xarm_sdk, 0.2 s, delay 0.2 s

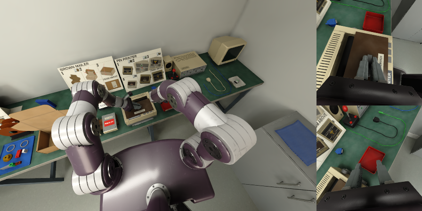R 473 -165 1057, 46 -40 -79, -66 -75 0, 40. L 484 42 980, 11 -68 -73, -99 -17 0, 13. Base. Camera 10 -14 1729, 51 -11 -85, -21 -98 0
right.set_servo_cartesian([473.4, -164.8, 1056.7, -179.9, -37.9, -41.3])
right.set_gripper_position(360)
left.set_servo_cartesian([483.6, 42.2, 980.4, 179.7, -43.3, -80.0])
left.set_gripper_position(116)
base.move(0.0, 0.0, 0.0)

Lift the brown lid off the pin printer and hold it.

right.set_servo_cartesian([473.2, -164.6, 1056.9, -179.9, -37.9, -41.3])
left.set_servo_cartesian([480.4, 42.2, 992.6, 179.9, -43.2, -80.1])
left.set_gripper_position(0)
